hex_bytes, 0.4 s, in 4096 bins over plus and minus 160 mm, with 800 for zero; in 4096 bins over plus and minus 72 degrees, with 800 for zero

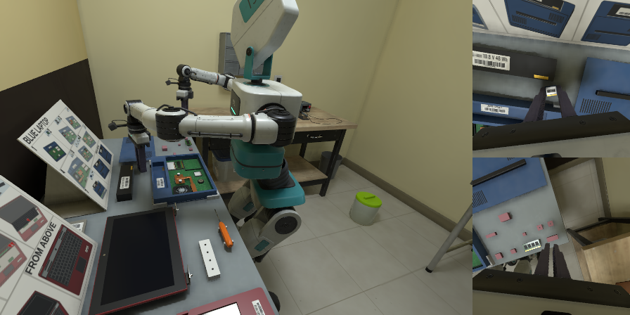R -257 393 1220, 0 100 -1, 12 0 99, 10. L -366 499 835, 0 100 0, -61 0 79, 29. Base. Camera 512, 4 45 89, 100 -9 0

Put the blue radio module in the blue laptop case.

800800800800800800EC77E07CA65D80280080ED9C800800800
